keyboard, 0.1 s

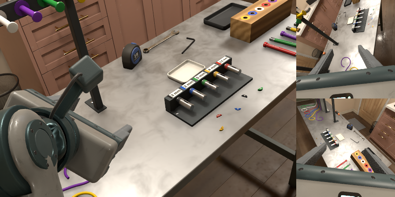R 385 236 894, -79 61 -7, -5 5 100, 128. L -122 339 378, 7 59 80, 83 41 -38, 85. Camera 581, -8 63 77, 99 13 0

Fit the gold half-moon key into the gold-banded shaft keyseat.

L> d14 f10 w16 k3 e4 j6 x13
